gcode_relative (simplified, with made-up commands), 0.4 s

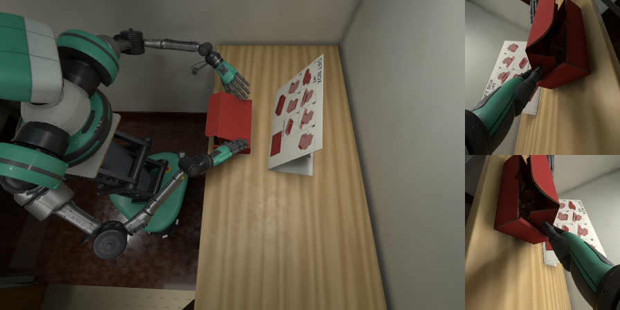R 564 33 843, 51 -1 -86, 38 90 22, 28, tips 57 103 74, 24 143 98, 4 150 106, -18 145 98, -40 123 85. L 520 413 843, 50 12 -86, -57 79 -22, 31, tips 58 -103 74, 27 -145 95, 4 -153 102, -17 -144 98, -39 -120 89. Base. Camera 659 -322 1758, -10 39 -92, 98 17 -3

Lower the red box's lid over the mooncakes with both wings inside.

T1 G91 G1 X-0.5 Y-0.5 Z-2.4 A0.1 B0.0 C0.2 S28.7
T1 M100 (index) 1.8 0.1 -0.8
T2 G91 G1 X-0.4 Y0.0 Z-1.6 A0.1 B0.1 C-0.4 S29.3
T2 M100 (thumb) -1.0 0.6 0.7
T2 M100 (index) 0.9 1.7 1.1
